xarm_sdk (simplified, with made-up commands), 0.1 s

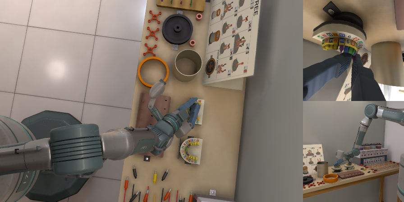R 707 311 76, 52 63 -57, -70 70 14, 6. Base. Camera 559 135 1301, 0 13 -99, 99 13 1
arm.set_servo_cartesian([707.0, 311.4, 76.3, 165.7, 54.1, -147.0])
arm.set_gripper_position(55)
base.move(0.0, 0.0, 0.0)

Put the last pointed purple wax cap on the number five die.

arm.set_servo_cartesian([706.8, 310.9, 73.8, 165.8, 54.1, -147.0])
arm.set_gripper_position(66)
base.move(0.0, -0.2, 0.0)
